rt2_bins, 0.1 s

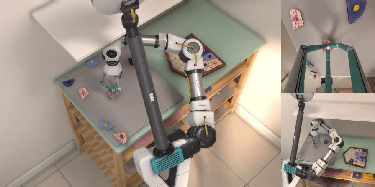R 622 28 57, -3 6 -100, -41 -91 -5, 10, tips 0 -11 199, 10 6 199, -11 6 200. Base. Camera -341 362 1445, 52 -26 -81, -45 -89 0

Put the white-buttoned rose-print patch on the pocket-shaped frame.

0 126 107 128 128 128 110 255 128 128 128 128 128 128 128 128 128 128 128 128
